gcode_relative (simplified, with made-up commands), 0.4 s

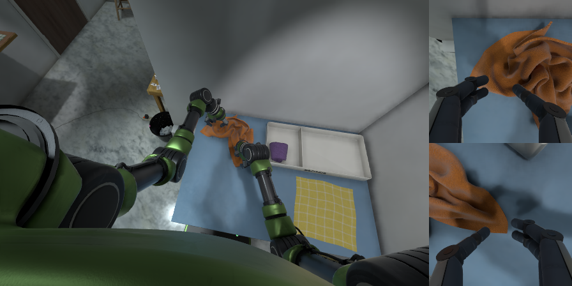R 473 -21 58, 2 -1 -100, -74 -67 -1, 36, tips 0 -27 145, 12 26 146, -12 26 146. L 629 149 87, 12 3 -99, 0 -100 -3, 40, tips 0 29 145, 12 -28 147, -12 -28 146. Base. Head 15 63. Camera 95 17 941, 44 12 -89, 26 -97 0

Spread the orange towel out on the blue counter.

T1 G91 G1 X8.5 Y6.6 Z-1.0 A0.4 B-0.5 C-2.5 S36.3
T1 M100 (index) 0.0 0.2 1.0
T1 M100 (middle) 0.0 0.2 1.0
T2 G91 G1 X-3.8 Y17.9 Z-11.9 A-0.5 B-0.1 C1.0 S39.5
